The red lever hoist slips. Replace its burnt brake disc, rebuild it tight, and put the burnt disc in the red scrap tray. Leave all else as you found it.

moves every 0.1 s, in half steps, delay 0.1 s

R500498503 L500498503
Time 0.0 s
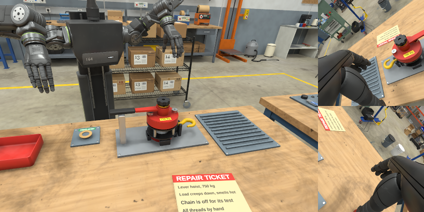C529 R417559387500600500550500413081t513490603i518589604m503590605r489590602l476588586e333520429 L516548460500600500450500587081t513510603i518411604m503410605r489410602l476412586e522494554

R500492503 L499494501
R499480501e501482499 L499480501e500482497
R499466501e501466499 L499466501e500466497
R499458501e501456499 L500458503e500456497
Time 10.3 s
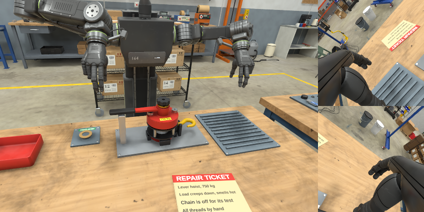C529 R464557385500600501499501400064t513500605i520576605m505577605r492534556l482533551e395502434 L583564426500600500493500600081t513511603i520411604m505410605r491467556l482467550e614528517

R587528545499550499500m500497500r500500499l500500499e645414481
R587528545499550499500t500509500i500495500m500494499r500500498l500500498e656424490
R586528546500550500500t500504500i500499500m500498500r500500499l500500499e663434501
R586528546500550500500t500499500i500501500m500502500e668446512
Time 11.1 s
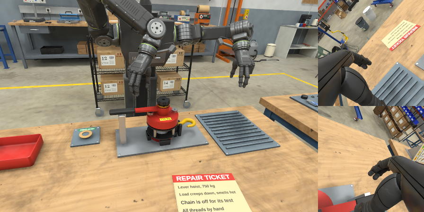C529 R493567400500600500444500417059t513504605i520575606m505575605r492534555l482533550e446484435 L584564426500600500493500600081t513511603i520411604m505410605r491467556l482467550e614528517

R583528544499546499500e618530511
R572524540499540499500e601528516
R557518532499532499500e584520524
R533512521500520500500e554512518
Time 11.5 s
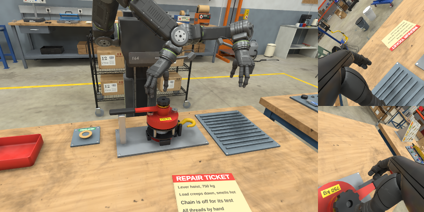C529 R507572406500600500425500434059t513504605i520575606m505575605r492534555l482533550e464488438 L583564426500600500493500600081t513511603i520411604m505410605r491467556l482467550e614528517

R515504511e526506511
hold
hold
hold
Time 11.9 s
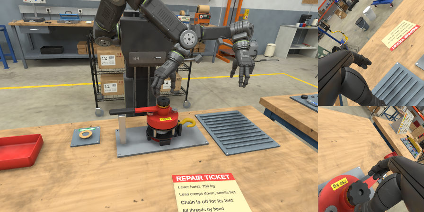C529 R510573408499600500421499439059t513504605i520575606m505575605r492534555l482533550e467489439 L583564426500600500493500600081t513511603i520411604m505410605r491467556l482467550e614528517

hold
hold
hold
R494498503
hold
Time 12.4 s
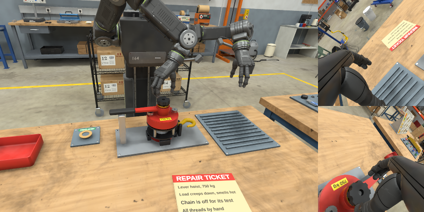C529 R510573408500600500421500439059t513504605i520575606m505575605r492534555l482533550e467489439 L583564426500600500493500600081t513511603i520411604m505410605r491467556l482467550e614528517

hold
hold
hold
R497522503499508499500
R494544503499516499500
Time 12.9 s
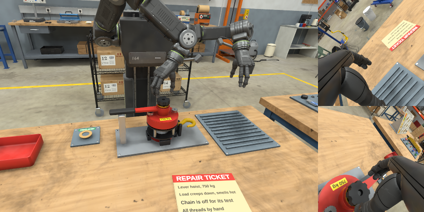C529 R510573408500600500420500440059t513504605i520575606m505575605r492534555l482533550e467489439 L583564426500600500493500600081t513511603i520411604m505410605r491467556l482467550e614528517

R494552503500518500500
R496544501500512500500e512534481
R499526501
hold
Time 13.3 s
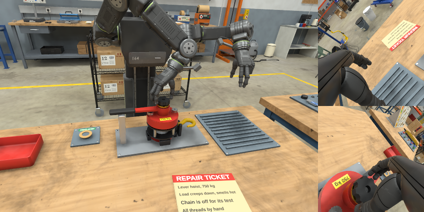C529 R510581408500600500416500446059t513504605i520575606m505575605r492534555l482533550e470494437 L584564426500600500493500600081t513511603i520411604m505410605r491467556l482467550e614528517

hold
hold
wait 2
Rt500504500i500496500m500495500
R497498503500496500500
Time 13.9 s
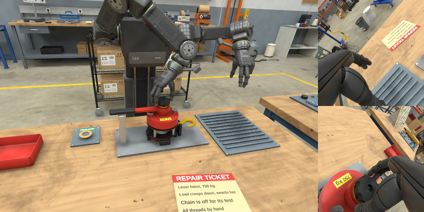C529 R510582408500600500416500446055t513505605i520573606m505573605r492534555l482533550e470494436 L583564426500600500493500600081t513511603i520411604m505410605r491467556l482467550e614528517

R497498503500494500500t500504500i500496500m500495500
R499498501500492500500t500504500i500496500m500495500
R499498501500492500500t500504500i500496500m500495500e493504493
R499498501500490500500t500504500i500496500m500501500e491506490
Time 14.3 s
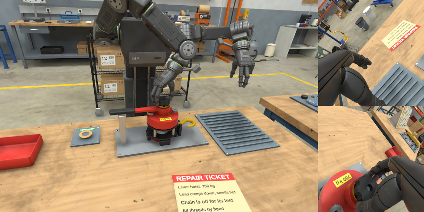C529 R510581408500600500418499443049t513508605i520570606m505569605r492534555l482533550e469494436 L583564426500600500493500600081t513511603i520411604m505410605r491467556l482467550e614528517

R499498501500480500500t500503500i500499500m500498500e484506485
R499500501500464500500t500511499i500495500m500494499r500500498l501500498e471504480
R497500503500432500500t500519497i500491499m500489498e442510463
R496498501500404500500t500521497i499490499m500488498r500500497
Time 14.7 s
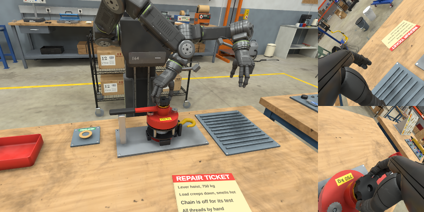C529 R510581408499600500430499429046t513510605i520569606m505569605r492534554l482533549e465495433 L584564426500600500493500600081t513511603i520411604m505410605r491467556l482467550e614528517

R497498500501384499500t500522496i499488498m500487497l501500498
R499498501501378499500r500500498
R497498503501374499500r500500498l500500498e389516461
R497498503500374500500i499490499r500500498l500500498e375534454
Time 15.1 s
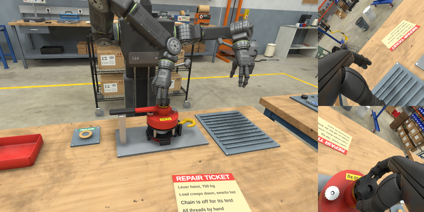C529 R510581408499600500490500401045t513510605i520567605m505568605r492534552l483533547e450494428 L583564426500600500493500600081t513511603i520411604m505410605r491467556l482467550e614528517

R497498503499374499500
R496498501499374499500r500500498l500501498
R497498503500374497500
R496498501501376499500e415520496
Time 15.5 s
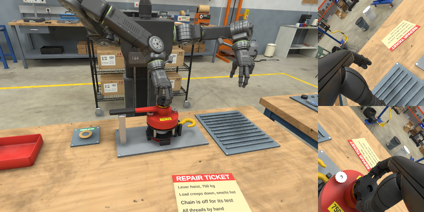C529 R510581408499600500558500418045t513510605i520568605m505568605r492534549l482533544e431499423 L583564426500600500493500600081t513511603i520411604m505410605r491467556l482467550e614528517

R496498501501384499500r500501498l500501499e436518498
R497498500501392499500e451530493
R497498500500414497500e460548485
R497498500499446496500
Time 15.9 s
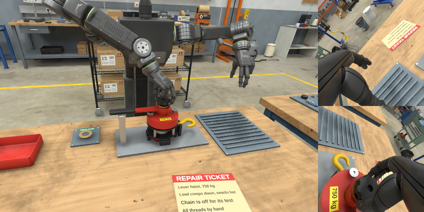C529 R510581409498600500595501468045t513510605i520568605m505568605r492535548l482534544e421504422 L584564426500600500493500600081t513511603i520411604m505410605r491467556l482467550e614529517

R497498500
R499498499500492497500r500501499l500501499
hold
hold
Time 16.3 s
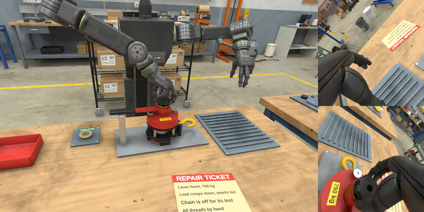C529 R510581408500600499598500479045t514510605i520568605m505568605r492535547l482535543e419507421 L583564426500600500493500600081t513511603i520411604m505410605r491467556l482467550e614528517

R499498501
Rt499518497i499492499m500491498
R499498501500504500500t499507500i500497500m500496500
R499498501500508500500t500499500i500501500m500501500
R497498503501520501500t500499500m500501500
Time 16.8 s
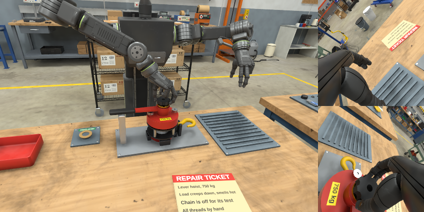C529 R510581408500600500598500478047t514509605i520568605m505568605r492536547l482535543e419506422 L583564426500600500493500600081t513511603i520411604m505410605r491467556l482467550e614528517

R497500503501534501500t500499500i500502500m500502500e511486503
R496500504501564501500t500498500i500503500m500502500e513496499
R497500503500592500500t500495500i500505500m500505500r500500501l500500501
R499498501499614499500i500505500m500506500r500500503l500499503
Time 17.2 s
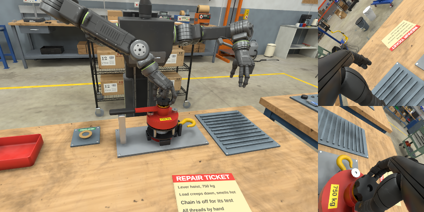C529 R510581409499600501590501456052t514507605i520571605m505571606r492536547l482535543e421505422 L583564426500600500493500600081t513511603i520411604m505410605r491467556l482467550e614528517

R500496500496624498500t499497500i500503500r500499503
R500498500496626498500m500502500r500499505l500499503e594484499
R500498500497626500500t499500500m500499500e613470511
R499498501499626501500l501498503e626458526
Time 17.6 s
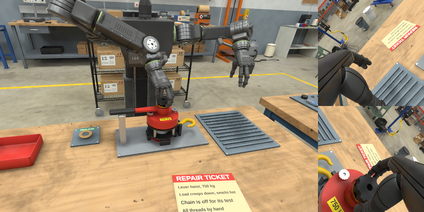C529 R510581408500600501541501409060t513503605i520575605m505576605r492534551l481534546e434503421 L583564426500600500493500600081t513511603i520411604m505410605r491467556l482467550e614528517

R498498504499626501500r500499503l501499503e638444548
R497498503499626501500e636450555
R497498503499626501500r500500502
R497498503499626501500l500500501e608490545
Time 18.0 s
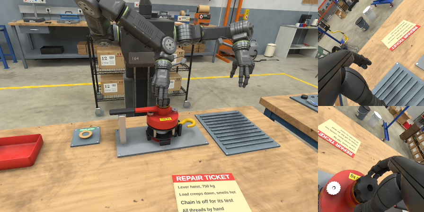C529 R510581408501600500471500404059t513503605i520575605m505575606r492533555l482533549e455496428 L584564426500600500493500600081t513511603i520411604m505410605r491467556l482467550e614528517

R497500503500622503500e604494552
R497498503501590501500e581490548
R501496504500552500500
hold
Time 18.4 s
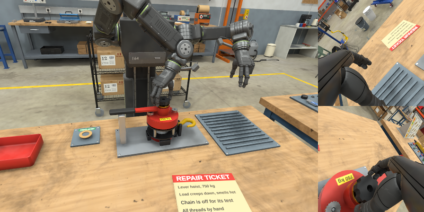C529 R510581408500600500421500439059t513503605i520575605m505575606r492534555l482533550e468494435 L584564426500600500493500600081t513511603i520411604m505410605r491467556l482467550e614528517

R497498503
hold
hold
R499500501500498500500t500504500i500496500m500495500
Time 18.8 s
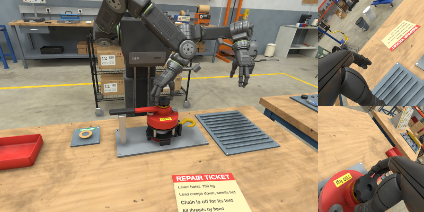C529 R510581408500600500418500443059t513503605i520575605m505575606r492534555l482533550e469494436 L583564426500600500493500600081t513511603i520411604m505410605r491467556l482467550e614528517

R497500503500494500500
R496500501500492500500i500496500m500495500
R496498501500492500500t500504500i500495500m500495500e495504494
R496498501500494500500t500504500m500495500e495506491
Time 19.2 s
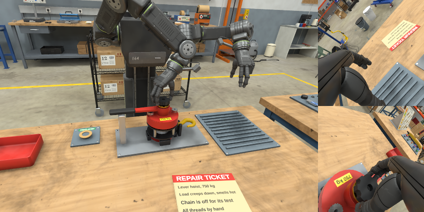C529 R510581408500600500420500441051t513507605i520571605m505570606r492534555l482533550e468494436 L583564426500600500493500600081t513511603i520411604m505410605r491467556l482467550e614528517

R499500501500492500500i500495500m500499500e492506491
R499500501500480500500t500503500i500499500m500498499e486504488
R499500501500462500500t500512499i499495499m500494498r500500498l500500499e473506482
R497498503500432500500t501520497i499491499m500489497l500500498e445510466
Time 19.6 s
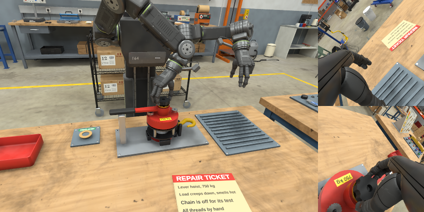C529 R510581408500600500424500435048t513508605i520569606m505569605r492534555l482533550e466495434 L583564426500600500493500600081t513511603i520411604m505410605r491467556l482467550e614528517

R499498501500406500500t500521497i499490499r500500497l501500498e433496474
R499498501500388500500t500522496i499488498m500487497l501500498
R497498503500380500500r499500498l501500498e411492476
R497498503500378500500i499489499m500488498r499500498l500500498e387520459
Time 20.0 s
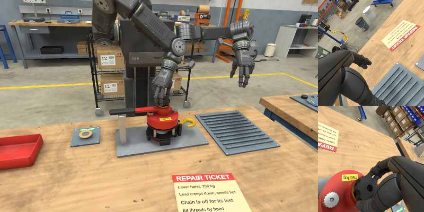C529 R510581408499600500467500406046t513509605i520568605m505568605r492534552l483533547e454494430 L583564426500600500493500600081t513511603i520411604m505410605r491467556l482467550e614528517

R497498503501376499500r500500498l500500498e368544450
R497498503501376499500
R496498501501378499500r500500498l500500498
R496498501500378500500
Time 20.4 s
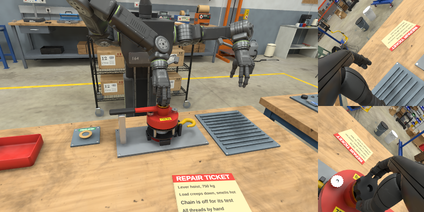C529 R510581408499600500536501407046t513510605i520568605m504568605r492534550l482533545e434499423 L583564425500600500493500600081t513511603i520411604m505410605r491467556l482467550e614528517

R496498501500378500500
R494498503501384499500r500501498l500501499e436520498
R496498501500392497500e451530493
R497498500502416496500
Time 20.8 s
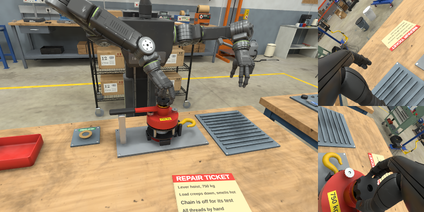C529 R510581409498600500587502451045t513510605i520568605m504568605r492534548l482534544e422502423 L584564426500600500493500600081t513511603i520411604m505410605r491467556l482467550e614528517

R497498500502448496500
hold
R499498501501494499500t499521496r500501499l500501499
hold
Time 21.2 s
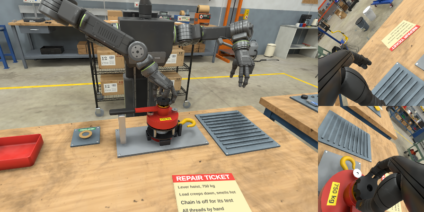C529 R510581408500600500598500479046t514510605i520568605m504568606r492535547l482534543e419506422 L583564426500600500493500600081t513511603i520411604m505410605r491467556l482467550e614528517

hold
R496498501500504500500t498516498i500491499m501491498
R496498501500508500500t499506500i500497500m500497500
R496498501499520501500t500499500i500501500m500501500
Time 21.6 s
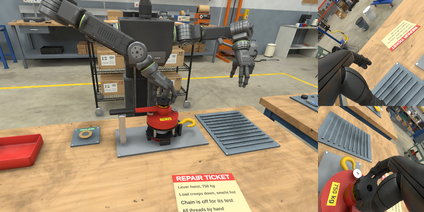C529 R510581408500600500597500477046t513509605i520568606m505568606r492536547l482535542e419506422 L583564426500600500493500600081t513511603i520411604m505410605r491467556l482467550e614528517

R496500504500538503500t500499500i499501500m499501500e510492502
R496500504500568503500t501498500i499502500m500502500e513502496
R497500503500596500500t501498500i499502500m500502500
R499498499499614499500t500494500i500505500m500504500r500500501l500500501
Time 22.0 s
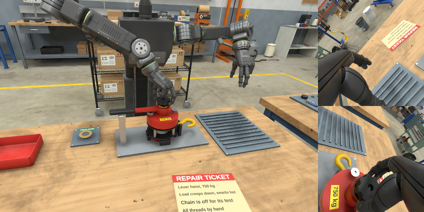C529 R509582409498600501585502448052t514507605i520572606m505572606r492536547l482535542e422505422 L583564426500600500493500600081t513511603i520411604m505410605r491467556l482467550e614528517

R499496499497624497500t499495500i500505500m500504499r500499503l500499503
R501496501497626497500t499497500r500498506l501498505e595482500
R500498503497626500500i500501500m501501500l500499503e614468512
R500498503497626500500i500499500r500500503e629454529
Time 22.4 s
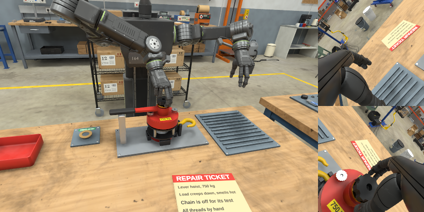C529 R510581408500600501531501405061t513503605i520576606m505576605r492534552l482533547e434503421 L583564426500600500493500600081t513511603i520411604m505410605r491467556l482467550e614528517

R498500504499626501500t500501500r500500502l501499502e638444548
R497498503499626501500e635450556
R497498503499626501500r500500502l501499502
R497496503499626501500e608490545
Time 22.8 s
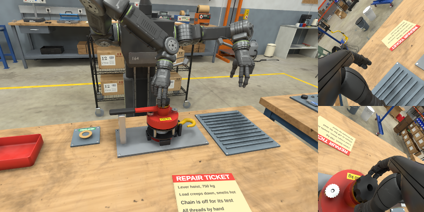C529 R510581408500600500461500408059t513503605i520575606m505575606r492534554l483532548e455496429 L584564426500600500493500600081t513511603i520411604m505410605r491467556l482467550e614528517

R497498503500618500500r500500502l500500501e602492550
R500498503500586500500
Rl500500501
Re519500512
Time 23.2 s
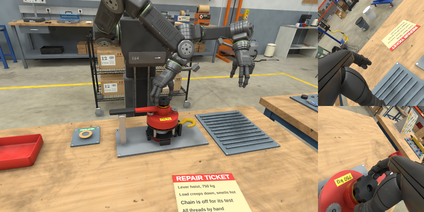C529 R510581408500600500419500441059t513504605i520575606m505575606r492534556l482532549e468495435 L584564426500600500493500600081t513511603i520411604m505410605r491467556l482467550e614528517

hold
hold
hold
hold
R496498501500498500500t500504500i500496500m500495500
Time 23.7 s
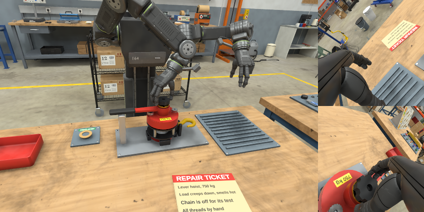C529 R510581408500600500418500443059t513504605i520575606m505575606r492534556l482532550e469494436 L583564426500600500493500600081t513511603i520411604m505410605r491467556l482467550e614528517

R496498501500496500500
R496498501500494500500t500504500i500496500m500495500
R499500501500492500500t499504500i500496500m500495500e496506493
R499500501500492500500t499504500i500496500m500495500e495506491
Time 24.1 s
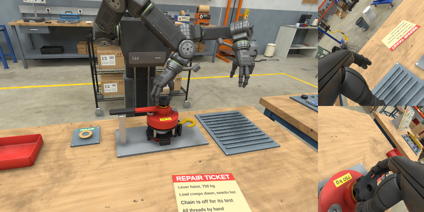C529 R510581408500600500420500440050t513508605i520571606m505570606r492534556l482532550e468494436 L583564426500600500493500600081t513511603i520411604m505410605r491467556l482467550e614528517

R499500501500490500500i500496500m500499500e492506491
R497500503500480500500i500499500m500498499e486504488
R497500503500464500500t500511499i500496499m500494498r500500498l500501499e471506480
R497500503500434500500t501519497i499492499m500490497l500500498e445510466
